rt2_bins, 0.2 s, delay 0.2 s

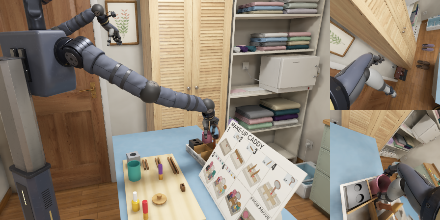R 511 -636 102, 1 1 -100, 99 11 1, 51, tips 15 12 125, 24 79 125, 6 78 125, -10 43 56, -22 41 51. L 591 41 577, 0 0 -100, -100 0 0, 96, tips 15 12 123, 21 -106 124, 4 -106 125, -13 -107 122, -28 -104 102. Base. Camera -603 -1008 632, 82 47 -32, 49 -87 -3

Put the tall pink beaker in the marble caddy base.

0 128 128 128 128 128 128 98 128 123 128 128 132 128 128 132 128 128 128 128 127 128 128 128 128 128 128 128 128 0 128 128 128 128 128 128 128 128 128 128 128 128 128 128 128 128 128 128
